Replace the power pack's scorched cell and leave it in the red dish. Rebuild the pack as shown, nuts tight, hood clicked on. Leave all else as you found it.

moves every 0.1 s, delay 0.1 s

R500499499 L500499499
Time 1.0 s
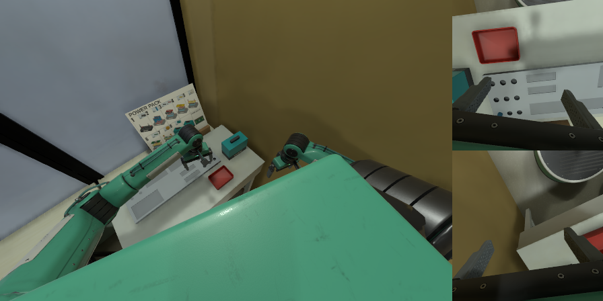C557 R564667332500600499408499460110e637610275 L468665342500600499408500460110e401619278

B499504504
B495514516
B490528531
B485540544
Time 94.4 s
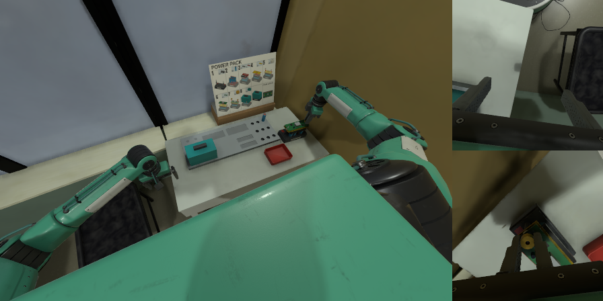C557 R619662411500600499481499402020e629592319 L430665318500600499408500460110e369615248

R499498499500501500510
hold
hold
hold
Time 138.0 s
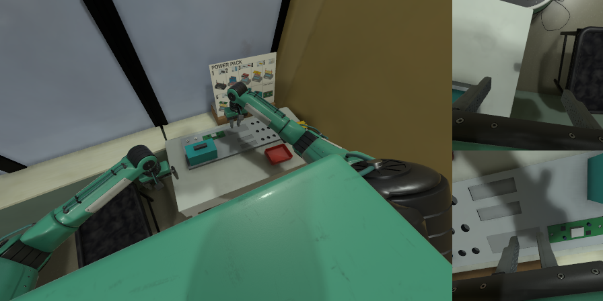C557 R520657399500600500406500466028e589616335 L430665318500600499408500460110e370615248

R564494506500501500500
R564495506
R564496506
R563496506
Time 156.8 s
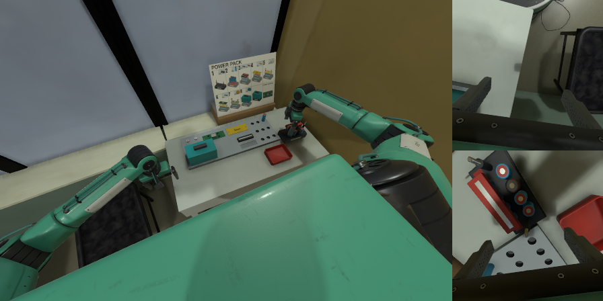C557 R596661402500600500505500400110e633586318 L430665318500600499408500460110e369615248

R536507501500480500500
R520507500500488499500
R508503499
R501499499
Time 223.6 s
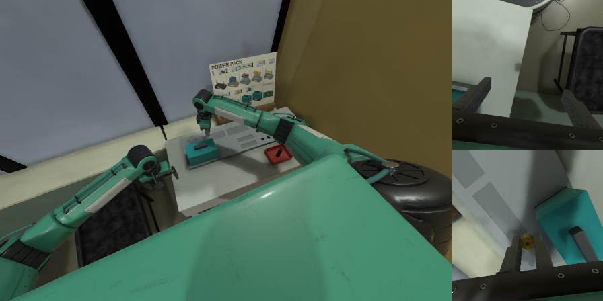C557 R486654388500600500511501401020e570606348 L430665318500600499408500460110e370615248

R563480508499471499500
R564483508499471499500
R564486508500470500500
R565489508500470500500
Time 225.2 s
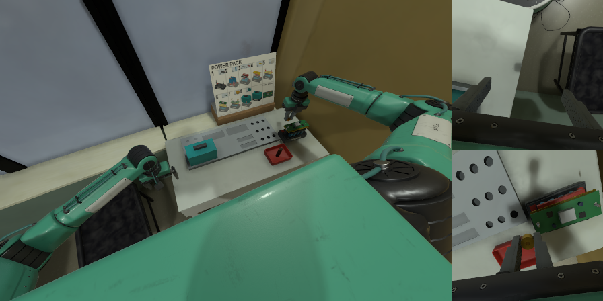C557 R590650402500600500598500522020e634572323 L430665318500600499408500460110e369615248

R504510500
R501506499
R500504499
R499502499
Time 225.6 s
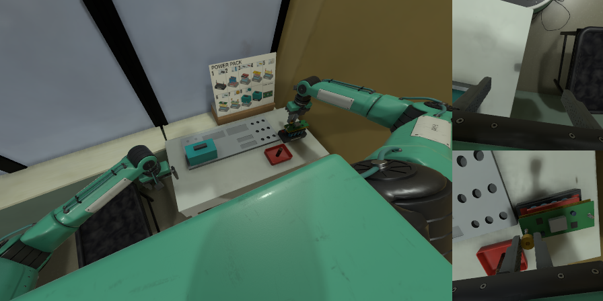C557 R591654402500600500597500525020e634573323 L430665318500600499408500460110e370615248

hold
hold
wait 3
R499498498
hold
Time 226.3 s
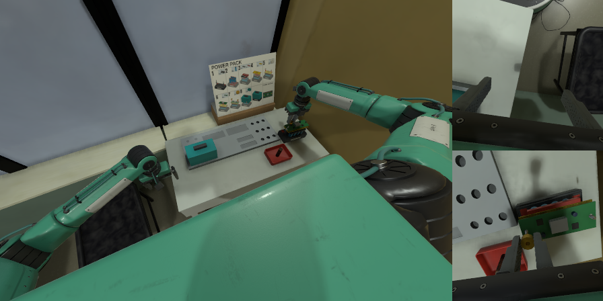C557 R591654402500600500597500524020e634574323 L430665318500600499408500460110e370615248

R499498498500499500500
hold
hold
R499505498
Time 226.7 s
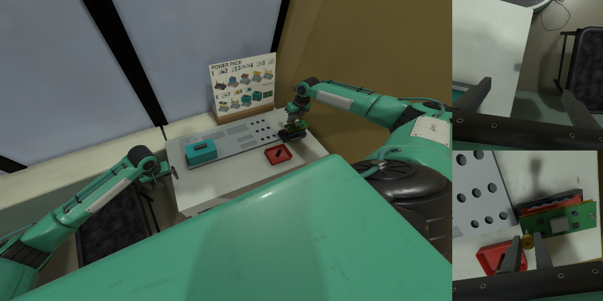C557 R591654402500600500597500525020e634574323 L430665318500600499408500460110e370615248

R498511498
R499514498499500500500
R500513498
R499510498
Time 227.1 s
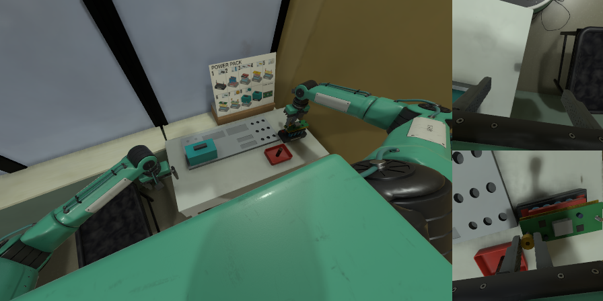C557 R591659402500600499597500525020e632576324 L430665318500600499408500460110e370615248

R499507499501504500500
R500504499501525500500
R500501499501547500500
R500501499500557500500
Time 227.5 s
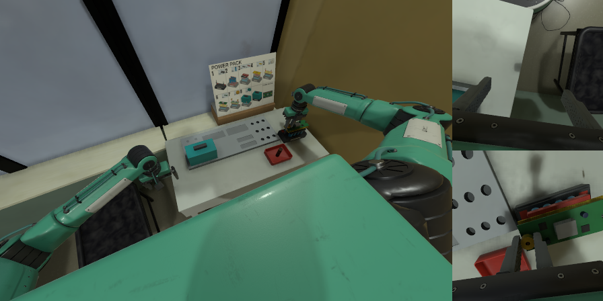C557 R591662402500600499599500490020e632577324 L430665318500600499408500460110e370615248

R500501499500559500500e499500501
R500501499500559500500
R500501499500559500500
R499501499501559500500
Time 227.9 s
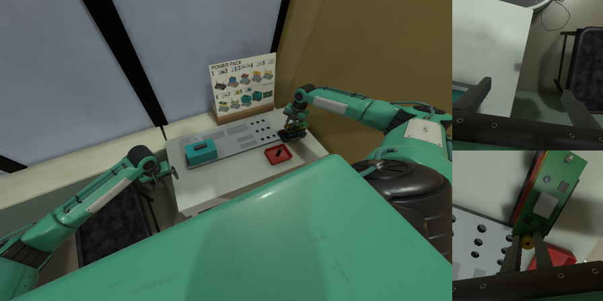C557 R591662402500600499565500424020e632577324 L430665318500600499408500460110e370615248

R499501499501559500500
R499501499500559501500
R499501499501559501500
R498501499501560500500
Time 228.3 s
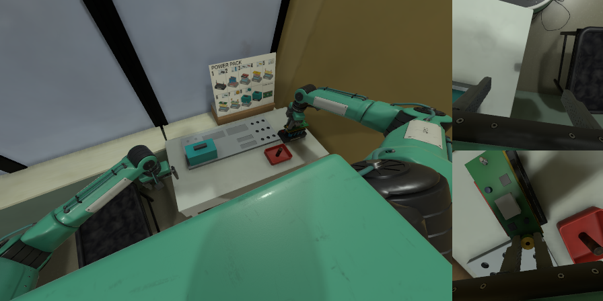C557 R591662401500600500472500404020e633578323 L430665319500600499408500460110e370615248

R498501499500560500500
R498501499501559501500e499501501
R498501499501559501500
R498501500500559500500
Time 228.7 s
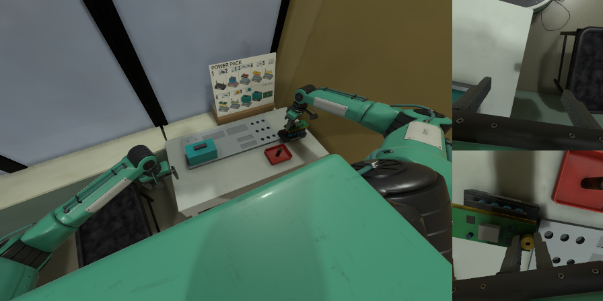C557 R591662401500600500413500451020e633578323 L430665319500600499408500460110e370615248

R498501500500559500500
R498501500501559501500
R498501500501559501500
R499501500501559500500e498503502
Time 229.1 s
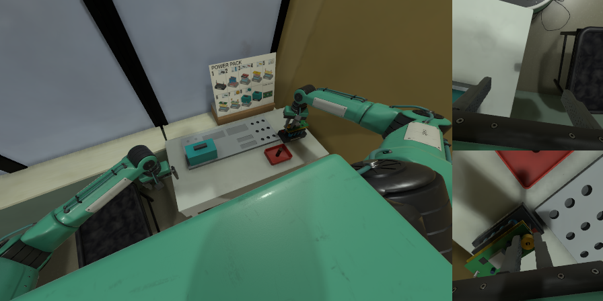C557 R591662401500600500407500536020e633580322 L430665319500600499408500460110e370615248

R499501501501559500500
R499501501501560501500
R499501501501560501500
R499501501501559500500
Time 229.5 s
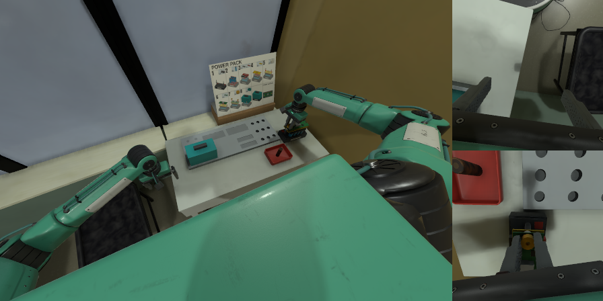C557 R590662401501600500469501595020e632581322 L430665319500600499408500460110e370615248

R500501501501559500500
R500501500501559501500e498503501
R500501500501555500500
R500501500501535500500
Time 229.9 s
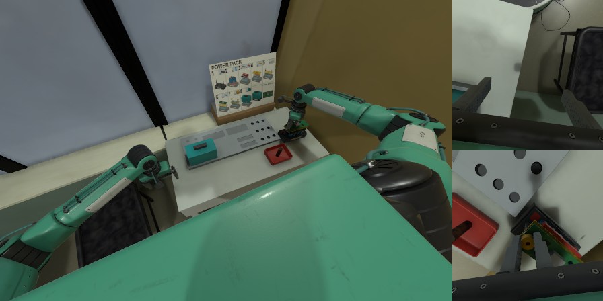C557 R590662402500600499552501585020e632582322 L430665318500600499408500460110e370615248

hold
R500500500500502500500
hold
hold
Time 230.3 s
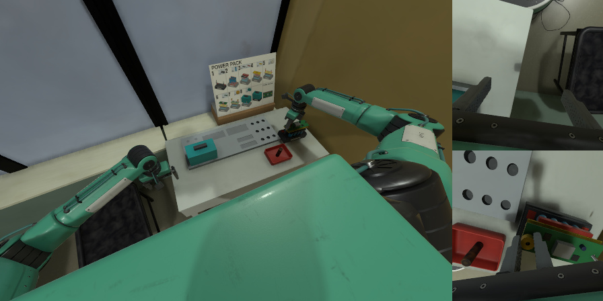C557 R590662402500600499569501573020e632582322 L430665318500600499408500460110e370615248

R500501500501500500510
hold
R499500499
hold
R500497498500496500500
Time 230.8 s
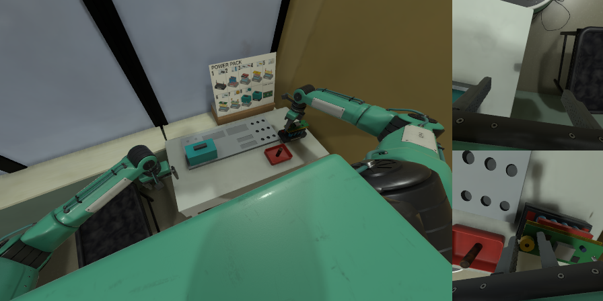C557 R590663401500600499569500572030e632582322 L430665318500600499408500460110e370615248

R500498498500477500500
R500499498500456500500
R500499499500445500500
R500498499500443500500
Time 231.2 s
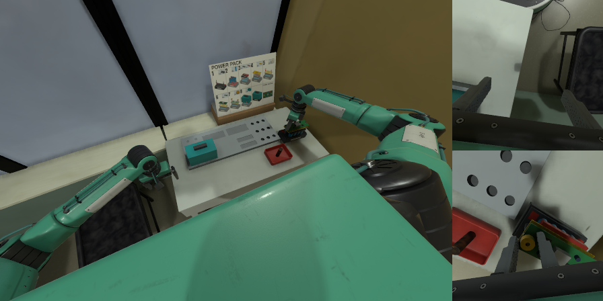C557 R590663401500600499531501595030e632582322 L430665318500600499408500460110e370615248

R500498499500443500500
R500498498500444500500e500496502
R500498498500444499500
R499498499500443500500
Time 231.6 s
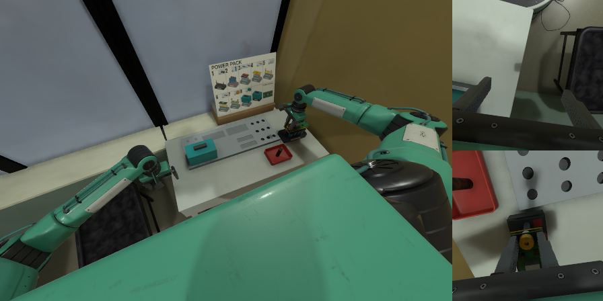C557 R591662401501600500441501581030e632580322 L430665318500600499408500460110e370615248

R499499499500443500500
R500499499500444500500
R500498498500444500500
R500498498500444500500
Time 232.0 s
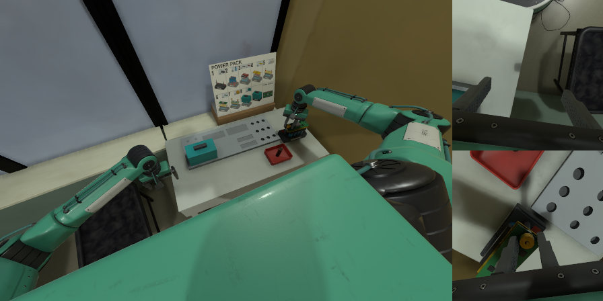C557 R591662401500600500400500509030e633579322 L430665318500600499408500460110e370615248

R499498499501443500500
R499498499501443500500e499497503
R500498499500444499500
R500498499500444499500
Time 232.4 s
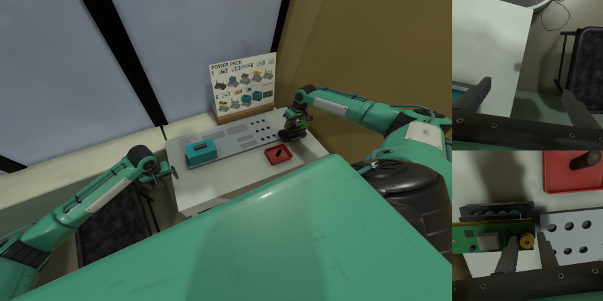C557 R591662401499600500427500431030e633578322 L430665318500600499408500460110e369615248

R499499499500443500500
R500498499500444500500
R500498499500444500500
R500499499500443500500
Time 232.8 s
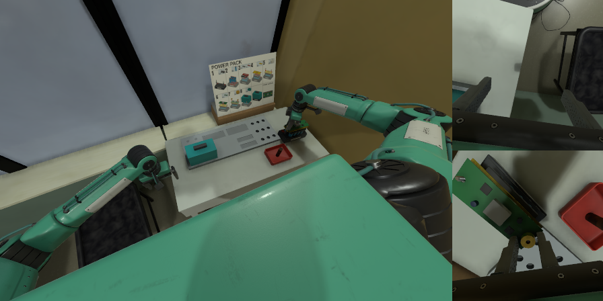C557 R591662401499600500492499400030e633578323 L430665318500600499408500460110e369615248

R499499498501443500500
R499498498501444500500e499497503
R500498498500444499500
R500498499500444499500
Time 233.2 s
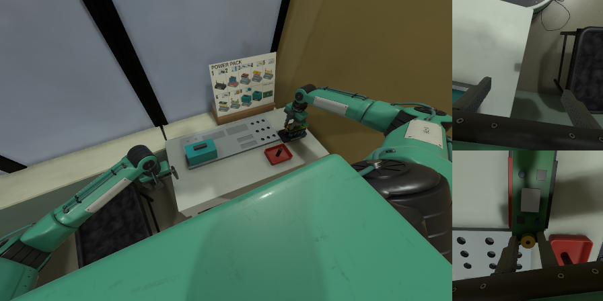C557 R591662401500600499577500436030e632576323 L430664318500600499408500460110e369615248

R499499499500443500500
R500498499500447500500
R500498499500467500500
hold
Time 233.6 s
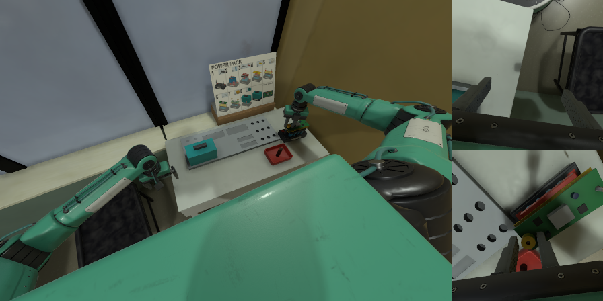C557 R591662401500600499600500499030e632576324 L430664318500600499408500460110e369615248

hold
R499499499501500500500
hold
R500499498500500500500
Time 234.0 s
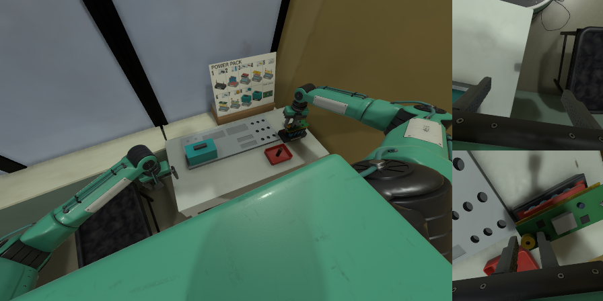C557 R590662401500600499600500503030e632576323 L430664318500600499408500460110e369615248

R500498498500500500471
hold
hold
R499499499
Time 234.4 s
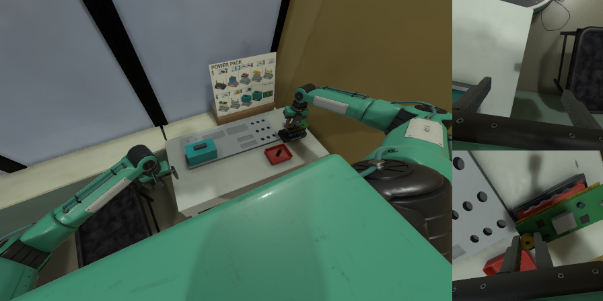C557 R591662401500600499600500503020e632576323 L430664318500600499408500460110e369615248

R499499499500504500500
R500499499500524500500
R500499499500545500500
R500499499500554500500
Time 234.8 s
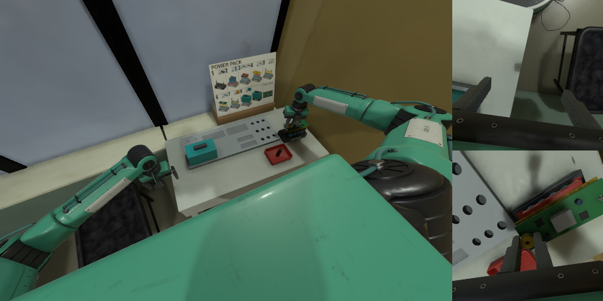C557 R591662401500600499595500469020e632577323 L430664318500600499408500460110e370615248

R501499499500556500500
R501499499500556500500e499499501
R501499498500557500500
R501499498500557500500
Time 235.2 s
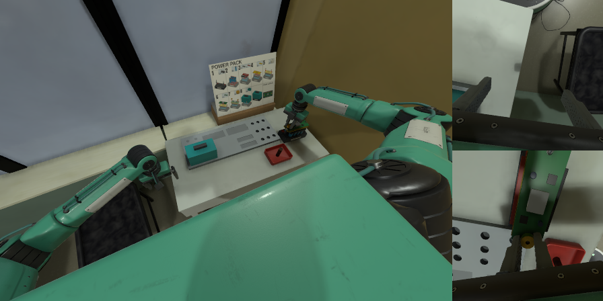C557 R591662401500600499550499413020e633577323 L430665318500600499408500460110e370615248

R500499498500556500500
R500499498500556500500
R500499498500557500500
R500499498500557500500
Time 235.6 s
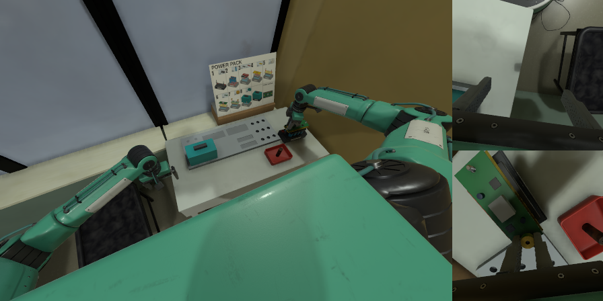C557 R591662401499600500468499405020e633578322 L430665318500600499408500460110e370615248

R500499498500556500500
R500499498500556500500
R500499498500557500500e499500501
R500499498500557500500
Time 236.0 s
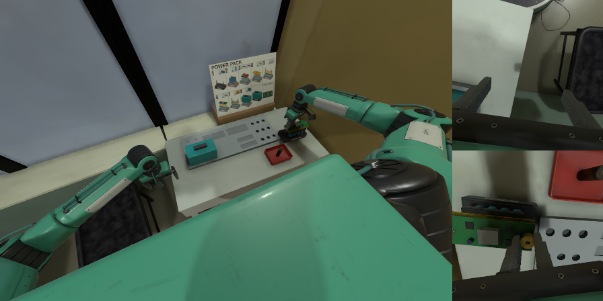C557 R591662401500600500408500461020e633578322 L430665318500600499408500460110e370615248

R499499498500557500500
R499499498500557500500
R499499498500556500500
R499499498500556500500
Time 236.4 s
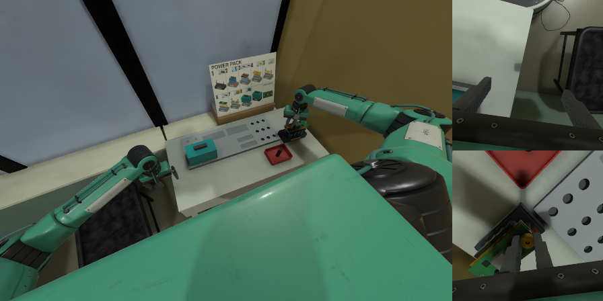C557 R590662401500600500415500553020e633579322 L430665318500600499408500460110e370615248

R499499498500557500500
R499499498500557500500
R499499499500556500500e497503503
R499499499500556500500
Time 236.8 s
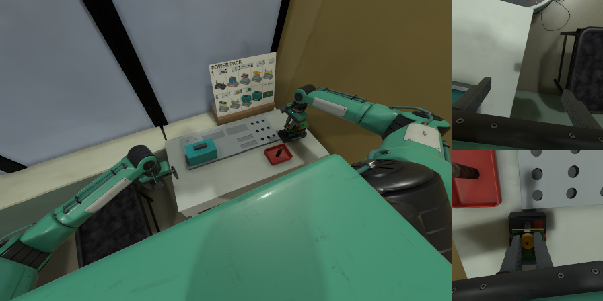C557 R590662401500600500473500596020e632580322 L430665318500600499408500460110e370615248

R499499499500557500500
R499499499500557500500
R499499499500553500500
R500499499500533500500
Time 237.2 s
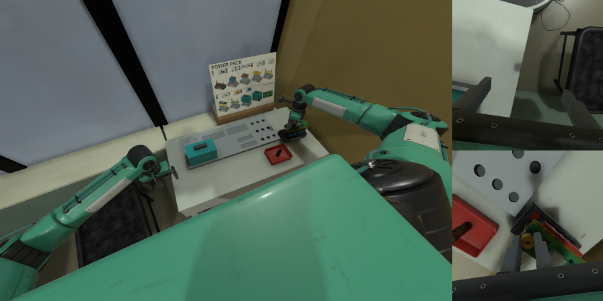C557 R590662401501600499561500579020e632582322 L430665318500600499408500460110e369615248

hold
R499499499500502500500
hold
hold
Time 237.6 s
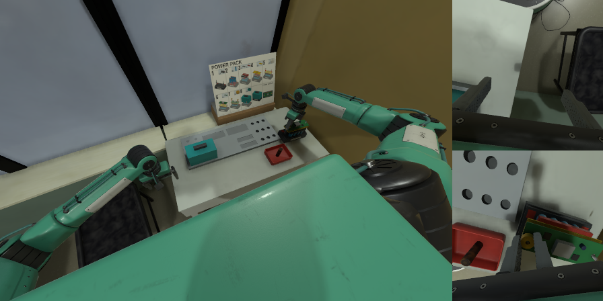C557 R590662401501600499569500572020e632582322 L430665318500600499408500460110e370615248

R499499499500500500510
hold
hold
hold
